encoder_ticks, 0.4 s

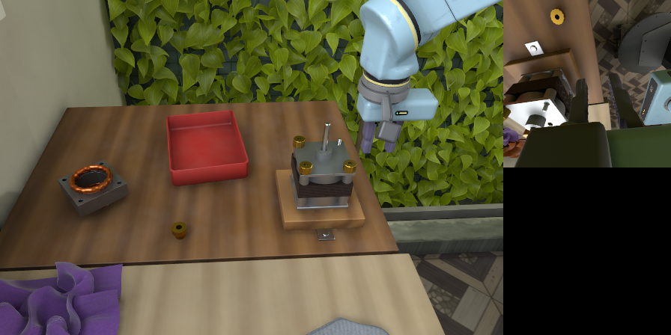R joints 15 25 -34 110 2 59 16, 400 -298 83, 0 0 -100, -100 -1 0, 26. Torso joints 366. Camera 618 214 463, -5 -77 -63, -100 6 1
2216,2328,1656,3302,2072,2717,2226,26,366

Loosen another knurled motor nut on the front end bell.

2034,2312,1479,3341,2110,2758,2739,26,366
